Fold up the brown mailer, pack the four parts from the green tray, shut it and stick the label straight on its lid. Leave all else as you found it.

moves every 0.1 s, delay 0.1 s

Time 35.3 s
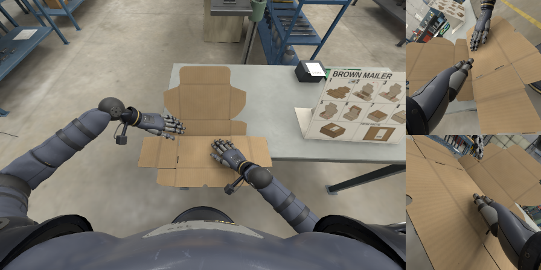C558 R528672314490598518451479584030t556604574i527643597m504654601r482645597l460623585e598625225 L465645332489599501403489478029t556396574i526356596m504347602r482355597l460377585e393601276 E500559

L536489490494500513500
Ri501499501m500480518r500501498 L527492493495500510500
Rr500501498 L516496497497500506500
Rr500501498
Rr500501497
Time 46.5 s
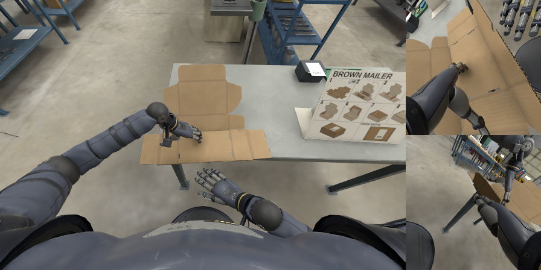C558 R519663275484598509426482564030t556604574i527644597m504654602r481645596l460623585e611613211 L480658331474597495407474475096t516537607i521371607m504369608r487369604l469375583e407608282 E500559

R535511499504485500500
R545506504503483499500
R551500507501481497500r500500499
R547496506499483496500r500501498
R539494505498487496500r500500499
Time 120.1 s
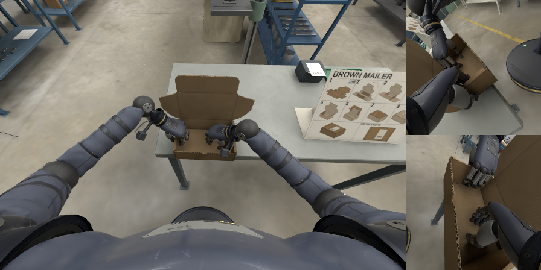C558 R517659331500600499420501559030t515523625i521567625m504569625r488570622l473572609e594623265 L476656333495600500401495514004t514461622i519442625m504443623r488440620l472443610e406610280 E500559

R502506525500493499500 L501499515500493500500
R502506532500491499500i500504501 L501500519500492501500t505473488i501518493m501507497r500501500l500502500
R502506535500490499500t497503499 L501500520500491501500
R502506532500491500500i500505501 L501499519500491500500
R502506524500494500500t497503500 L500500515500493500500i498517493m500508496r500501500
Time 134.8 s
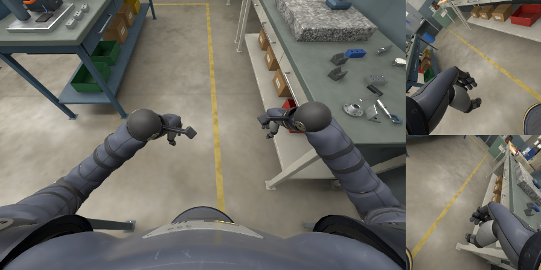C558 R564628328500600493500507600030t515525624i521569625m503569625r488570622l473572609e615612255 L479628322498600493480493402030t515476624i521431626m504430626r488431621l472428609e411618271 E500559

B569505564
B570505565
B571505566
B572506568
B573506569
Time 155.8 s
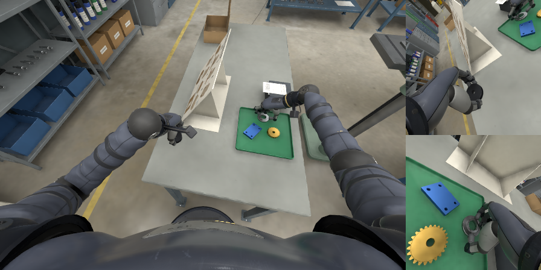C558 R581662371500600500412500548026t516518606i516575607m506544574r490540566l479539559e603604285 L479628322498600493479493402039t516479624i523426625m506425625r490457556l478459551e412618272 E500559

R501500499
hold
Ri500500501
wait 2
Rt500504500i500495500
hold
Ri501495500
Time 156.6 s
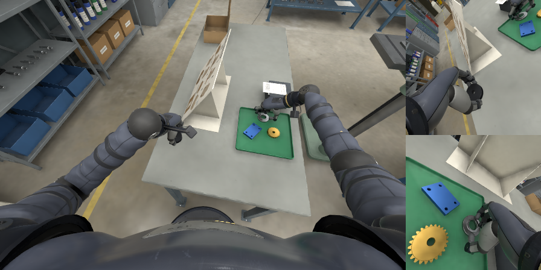C558 R581662371500600500412500548022t516521606i517572608m506544574r490540566l479539559e604604284 L479628322498600493479493402039t516479624i523426625m506425625r490457556l478459551e412618272 E500559

Rt501502500i500502500
hold
Rt500499500i499500500 Lt499485497i500503500
Rt500501499i501494499r500500499
Ri501493499m500500497r500500497l500500498
Rl500500497
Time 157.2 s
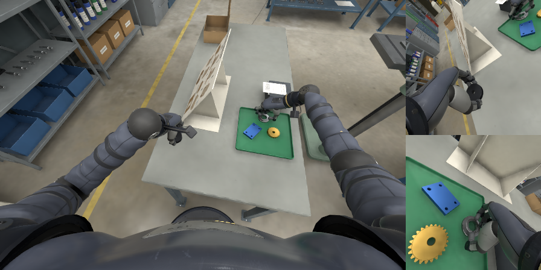C558 R581662371500600500412500548020t517522606i517570607m506544574r490540566l479539559e604604284 L479628322498600493479493402039t515479624i524426626m506425625r490457556l478459551e412618272 E500559

Rt500503499m500500497r500500497
R500499500t500504499i501495499m500500497r500500497l500501498
R500496500i501494499m500500497l500501498
R500493500t500505498i501493498m500500497r500501498
R500490500t500506498i501492497r500501498l500501498
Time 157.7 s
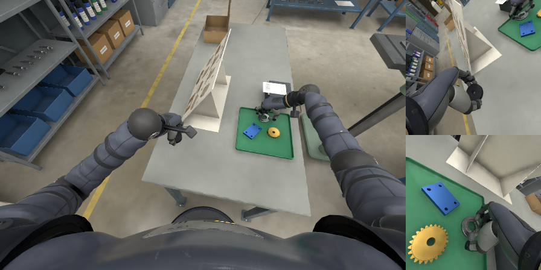C558 R581661371500600500412500548019t517523607i517570608m506544569r490540562l478540555e604604284 L479628322498600493479493402039t515479624i524426626m506425625r490457556l478459551e411618272 E500559

R500488500t500507498i501491497m500501498r500501498
R500485500
R500481500t501509497i502490496m500501498r500501498l500500498
R500478500
R497478494499505500500t501510496i502489495m500500498r500501498l500501498
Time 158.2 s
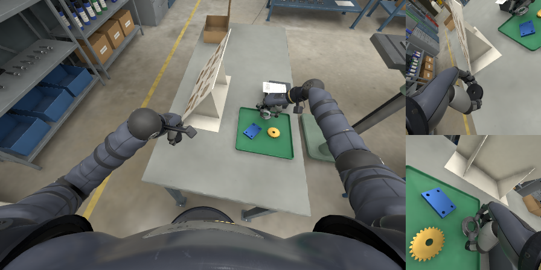C558 R581653371500600500412500548019t516523607i517569608m506545566r490541559l478541553e607602284 L479628322498600493479493402039t515479624i524426626m506425625r490457556l478459551e411618272 E500559

R492481482499513499500
R489483470498521499500
R486480463498526499500m500500499r500501498
R483478459499530500500
R480477457499532500500
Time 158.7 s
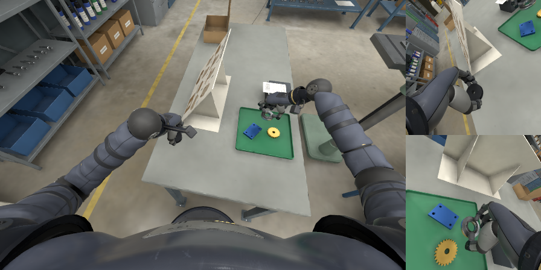C558 R576642357502600498433503575019t516523607i517569608m506545564r490542556l478542551e618604265 L479628322498600493479493402039t515479624i524426626m506425625r490457556l478459551e411618272 E500559

R480477458498531500500e507505473
R482478461497530500500
R485481465497527499500
R487484470498523499500
R490488476498518500500
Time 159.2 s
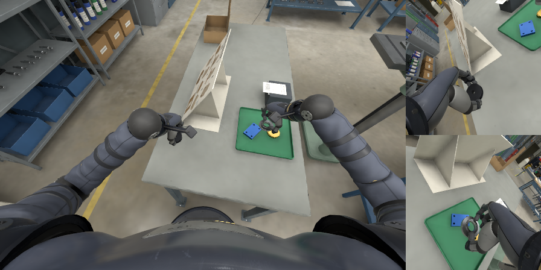C558 R567631336501600495483505598019t516523607i517569608m506545563r490543556l478542551e619608255 L479628322498600493479493402039t515479624i524426626m506425625r490457556l478459551e412618272 E500559

R492491482498513500500
R494494489498508499500
R497497496
hold
R500500500500500500500
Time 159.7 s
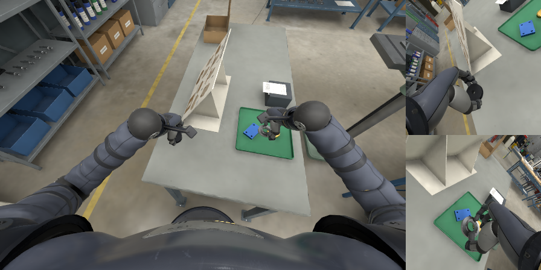C558 R564628329500600493500507600019t516523607i517569608m506545563r490543556l478542551e617610256 L479628322498600493479493402039t515479624i524426626m506425625r490457556l478459551e412618272 E500559

hold
hold
Lt501485497i499504499
hold
hold
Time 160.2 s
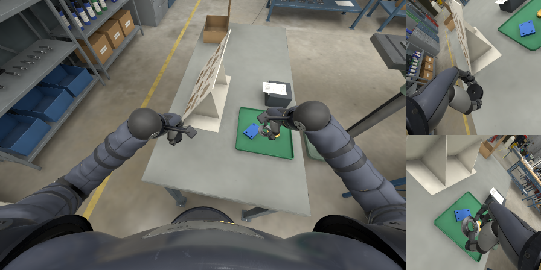C558 R564628329500600493500507600019t516523607i517569608m506545563r490543556l478542551e617610256 L479628322498600493479493402039t516479624i523426625m506425625r490457556l478459551e412618272 E500559

R499499499
hold
hold
hold
B498500502
B490500509
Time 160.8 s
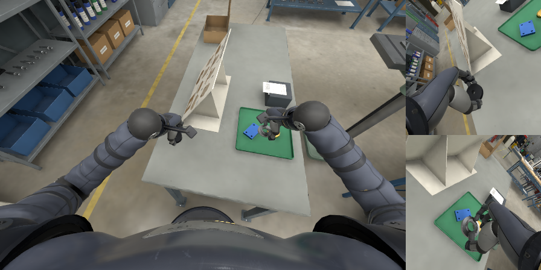C558 R563628329500600493500507600019t516523607i517569608m506545563r490543556l478542551e617610256 L479628322498600493479493402039t516479624i523426625m506425625r490457556l478459551e411618271 E500559

B479500518
B468499527
R499497496 B459499536
R499498498 L499498497 B451498542
B444498548
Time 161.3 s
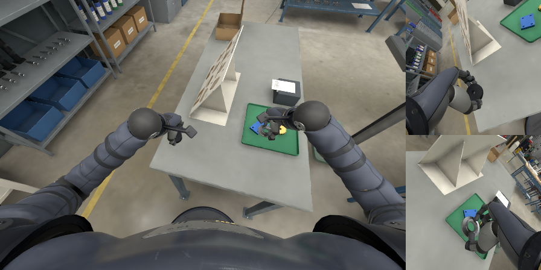C558 R564628329500600493500507600019t516523607i517569608m506545563r490543556l478542551e616610255 L479628322498600493479493402039t516479624i523426625m506425625r490457556l478459551e411618267 E500559

B439497552
R500499498 L500499498 B436497556
B434497557
R500499499 L500499499 B434497556
Lt499485497 B437497554
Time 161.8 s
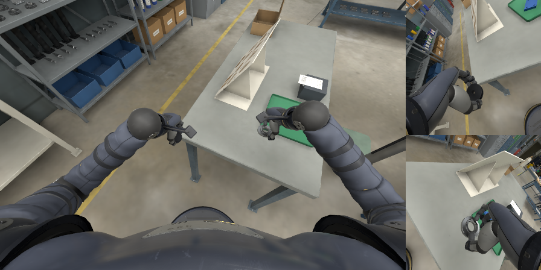C558 R563628329500600493500507600019t516523607i517569608m506545563r490543556l478542551e617610256 L479628322498600493479493402039t516479624i523426625m506425625r490457556l478459551e412618272 E500559

B441497551
B447497545
B455498538
B464499529
B474499521
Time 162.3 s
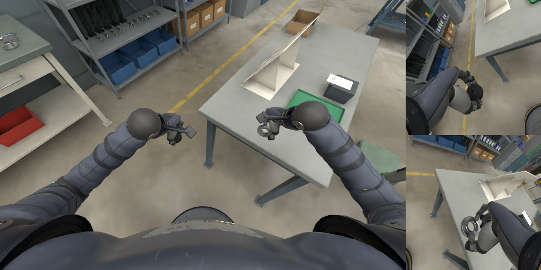C558 R563628329500600493500507600019t516523607i517569608m506545563r490543556l478542551e617610256 L479628323499600494479494402039t515479624i523426625m506425625r490457556l478459551e411618270 E500559

B484499514
R501501502 L501500502 B495499506
L501500502 B506499507
B517500518
B526500532
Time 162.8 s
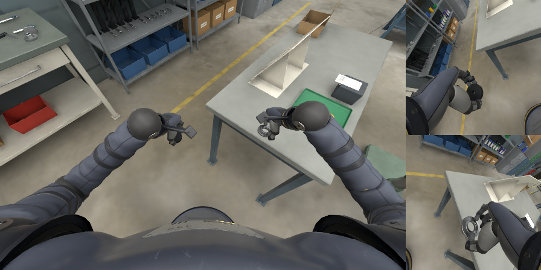C558 R563628329500600494500506600019t516523607i517569608m506545563r490543556l478542551e616610259 L479627323498600494479494402039t515479624i523426625m506425625r490457556l478459551e411618273 E500559

B535501542
L498501502 B543502552
B551503560
R498500502 B557503565
L499500501 B561504570
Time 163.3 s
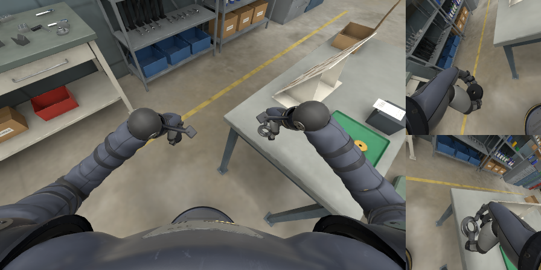C558 R563628329500600493500507600019t516523607i517569608m506545563r490543556l478542551e615610263 L479628323498600494479493402039t515479624i523426625m506425625r490457556l478459551e410618273 E500559

Rt502510497m500500499 B565504575
B567505576
L498500500 B568505577
B567505575
B564505572
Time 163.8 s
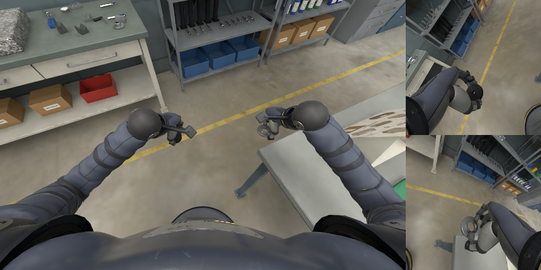C558 R563628329500600493500507600019t517523607i517569608m506545562r490543556l478542551e615610263 L479628322498600493479493402039t515479624i523426625m506425625r490457556l478459551e409618272 E500559

B560505568
B555504560
B549503552
B542503544
R501498497 B533502536
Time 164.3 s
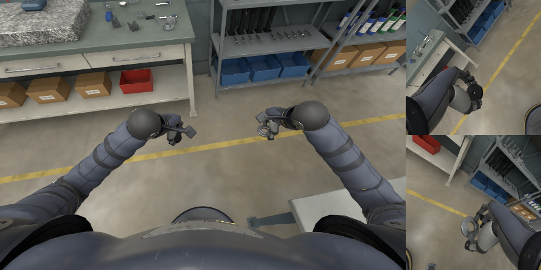C558 R563628329500600493500507600019t517523607i517569608m506545562r490543556l478542551e616610260 L479628322498600493479493402039t515479624i523426625m506425625r490457556l478459551e410618271 E500559

L501498498 B524501524
L501498497 B514501514
R502498497 L502498497 B506501505
B504501498
B508501493
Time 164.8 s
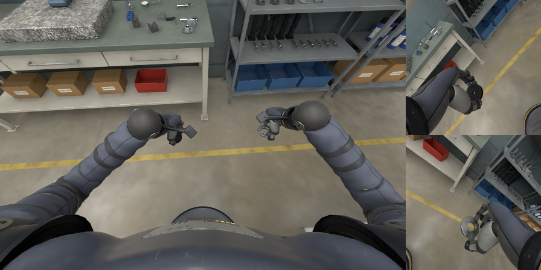C558 R564628329500600493500507600019t517523607i517569608m506545562r490543556l478542551e617610256 L479628322498600493479493402039t515479624i523426625m506425625r490457556l478459551e412618272 E500559

B515501487
L499501503 B521501481
B527500475
L501500501 B532500468
R501500499 B537499464
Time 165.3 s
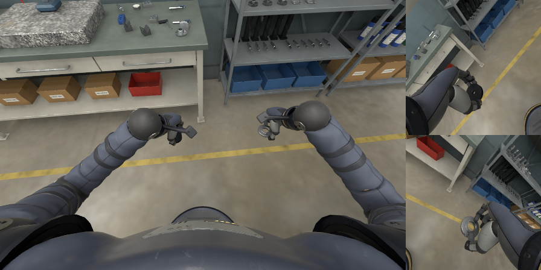C558 R564628329500600493500507600019t517523607i517569608m506545562r490543556l478542551e618610257 L479628322498600493479493402039t515479624i523426625m506425625r490457556l478459551e412618275 E500559

B542499460
B547498456
B552498452
B556497450
B560497447
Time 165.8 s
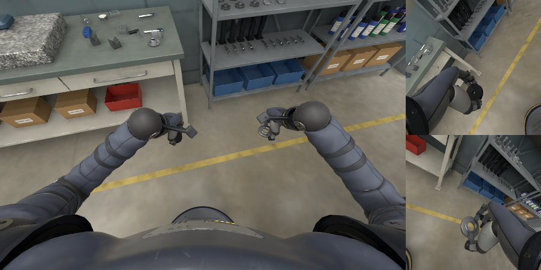C558 R564628329500600493500507600019t517523607i517569608m506545562r490543556l478542551e618610257 L479628323498600494479493402039t515479624i523426625m506425625r490457556l478459551e413618277 E500559

R501500500 B563496445
B565496443
B568495442
B570495441
B572495442
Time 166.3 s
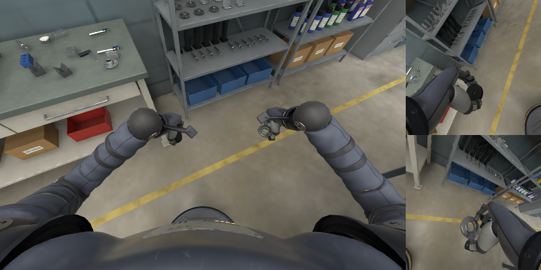C558 R564628329500600493500507600019t517523607i517569608m506545562r490543556l478542551e618610257 L480628323498600493479493402039t515479624i523426625m506425625r490457556l478459551e413618278 E500559

B573495442
L501499500 B573495441
B573495442
B572495443
B572495443
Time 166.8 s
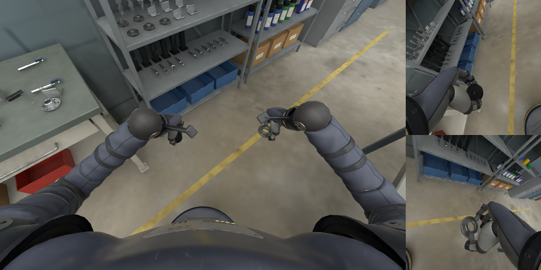C558 R564628329500600493500507600019t517523607i517569608m506545562r490543556l478542551e618610257 L480628322498600493479493402039t515479624i523426625m506425625r490457556l478459551e413618278 E500559

B570495444
B568496446
B566496449
B564496450
B561496451
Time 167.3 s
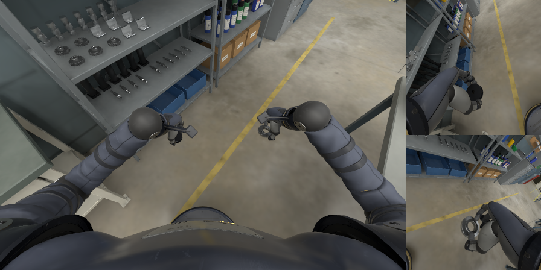C558 R564628329500600493500507600019t517523607i517569608m506545562r490543556l478542551e617610255 L480628322498600493479493402039t515479624i523426625m506425625r490457556l478459551e412618272 E500559

B557497455
B552497459
B548497462
B544498467
B539498472
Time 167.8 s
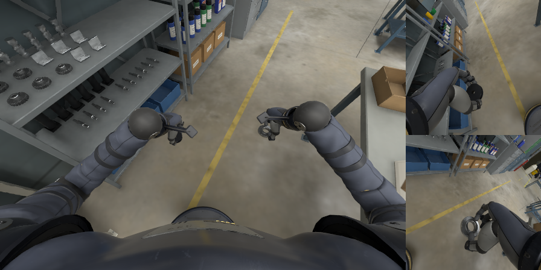C558 R564628329500600493500507600019t517523607i517569608m506545562r490543556l478542551e618610256 L480628322498600493479493402039t515479624i523426625m506425625r490457556l478459551e413618275 E500559

B534499475
B529499480
L499499498 B523499485
R499499499 B517499490
B511499494
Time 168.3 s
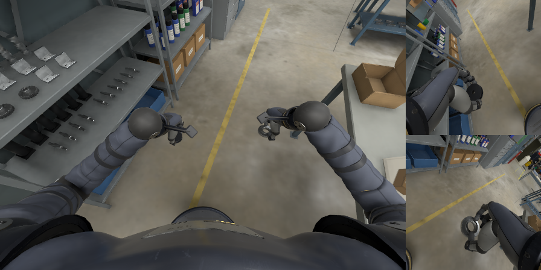C558 R564628329500600493500507600019t517523607i517569608m506545562r490543556l478542551e617610256 L479628322498600493479493402039t515479624i523426625m506425625r490457556l478459551e412618272 E500559

B506500497
B503500498
B504499496
B508499493
B513499493
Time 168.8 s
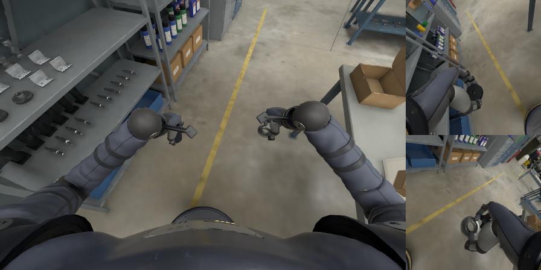C558 R564628329500600493500507600019t517523607i517569608m506545562r490543556l478542551e617610257 L479628323498600494479493402039t515479624i523426625m506425625r490457556l478459551e412618274 E500559

B518499493
B523499492
Rt500510496 B527500492
B531500492
B535500489
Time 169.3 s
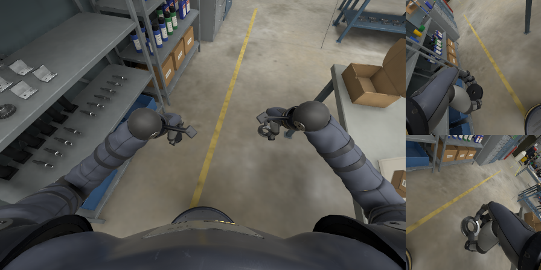C558 R564628329500600493500507600019t517523607i517569608m506545562r490543556l478542551e617610257 L479628322498600493479493402039t515479624i523426625m506425625r490457556l478459551e412618275 E500559

B538500486
B542500484
B546500481
B550499478
B553499476
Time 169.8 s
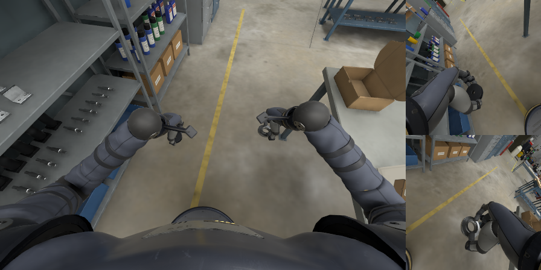C558 R564628329500600493500507600019t516523607i517569608m506545562r490543556l478542551e617610258 L479628323498600494479493402039t515479624i523426625m506425625r490457556l478459551e412618276 E500559

B556499475
B559499474
B562499471
R501499500 B564499470
B566499468
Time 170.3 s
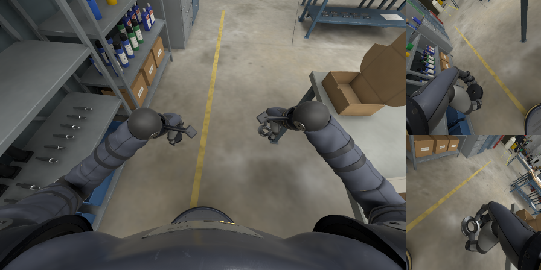C558 R564628329500600493500507600019t516523607i517569608m506545562r490543556l478542551e618610258 L479628322498600493479493402039t515479624i523426625m506425625r490457556l478459551e412618277 E500559

B568499466
B570498464
R500500500 B571498463
B572498464
B573498464
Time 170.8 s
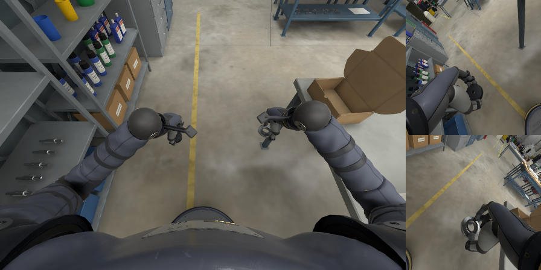C558 R564628329500600493500507600019t516523607i517569608m506545562r490543556l478542551e618610258 L479628322498600493479493402039t515479624i523426625m506425625r490457556l478459551e412618277 E500559

B574498463
B575498463
B575498462
B574497462
B573497463
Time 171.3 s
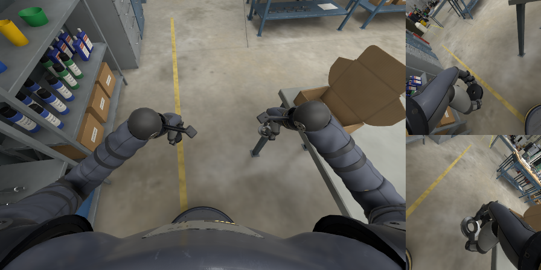C558 R564628329500600493500507600019t516523607i517569608m506545562r490543556l478542551e618610258 L479628322498600493479493402039t515479624i523426625m506425625r490457556l478459551e413618277 E500559

L501499499 B573497465
Lt501485497 B572498466
B571498466
B569498465
B567497466
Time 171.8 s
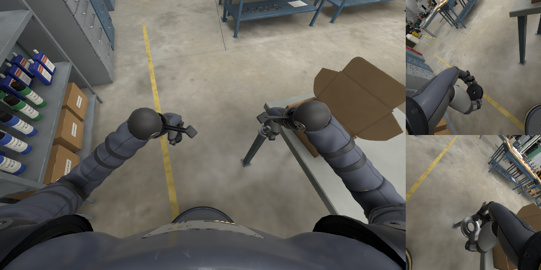C558 R564628329500600493500507600019t516523607i517569608m506545562r490543556l478542551e618610258 L479628322498600493479493402039t516479624i523426625m506425625r490457556l478459551e413618277 E500559

B565498468
B563498471
B560498471
B557498471
B555498474
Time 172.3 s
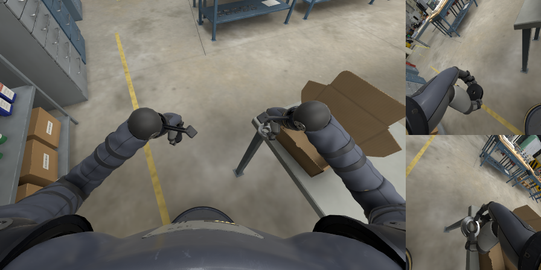C558 R564628329500600493500507600019t516523607i517569608m506545562r490543556l478542551e618610257 L479628322498600493479493402039t516479624i523426625m506425625r490457556l478459551e413618276 E500559

B552498476
B548499478
B544499479
B540499480
B537499482
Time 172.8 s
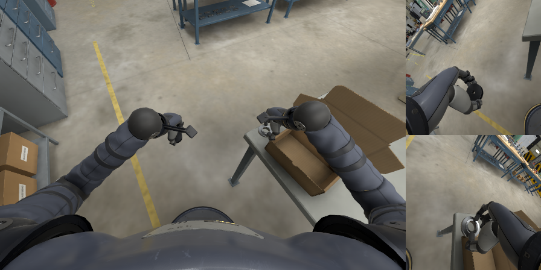C558 R564628329500600493500507600019t516523607i517569608m506545562r490543556l478542551e617610257 L479628322498600493479493402039t516479624i523426625m506425625r490457556l478459551e412618274 E500559

R500499499 B533499485
B529499487
Rt502510496i502489496 L499499499 B524499490
B520499492
B515499493
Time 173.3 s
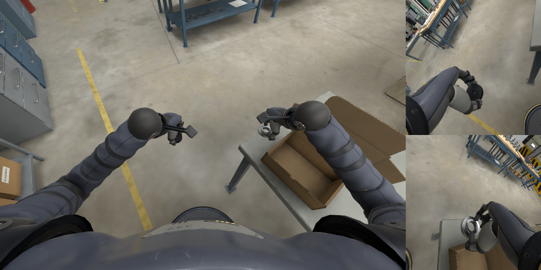C558 R564628329500600493500507600019t516523607i517569609m506545562r490543556l478542551e617610256 L479628322498600493479493402039t516479624i523426625m506425625r490457556l478459551e412618273 E500559

B511499495
B507499497
B503499497
B500499493
B500499483
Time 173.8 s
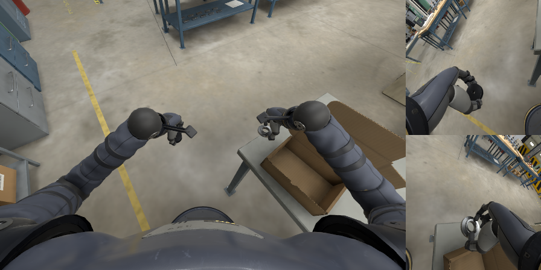C558 R564628329500600493500507600019t517523607i517569609m506545562r490543556l478542551e617610255 L479628322498600493479493402039t516479624i523426625m506425625r490457556l478459551e412618272 E500559

Lt499485497i500503500 B500499470
L502500500 B500499461
R502500500 B500499453
B501499445
B501499438
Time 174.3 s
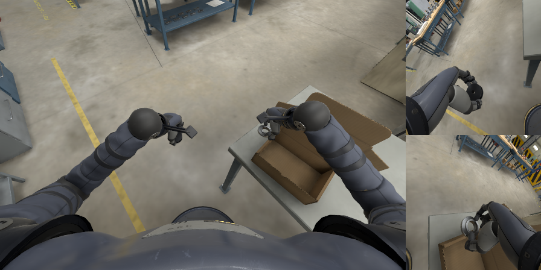C558 R564628329500600493500507600019t517523607i517569609m506545562r490543556l478542551e618610253 L479628322498600493479493402039t515479624i523426626m506425625r490457556l478459551e413618274 E500559

L501499500 B500499432
B500499427
B501499423
R501499499 B501499422
B500499422
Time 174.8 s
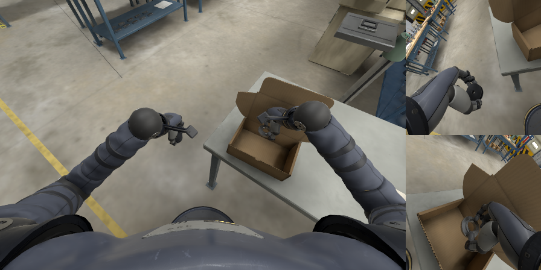C558 R564628329500600493500507600019t517523607i517569609m506545562r490543556l478542551e618609252 L480628322498600493479493402039t515479624i523426626m506425625r490457556l478459551e414618275 E500559

B500499423
B500499424
B500499428
B500499433
B500499440
